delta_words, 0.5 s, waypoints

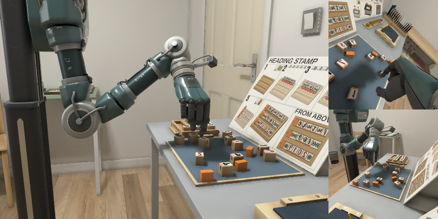R 88 184 652, 1 100 2, 32 1 -95, 17, tips 15 24 124, 15 70 126, 6 44 74, -10 40 66, -21 39 59. Base. Camera 263, 0 20 98, 100 0 0

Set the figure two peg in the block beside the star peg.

R right 3 down 17 near 57 cw 25 tipleft 1t500499500i500500499m500500500r500500500l501500499 B500500500
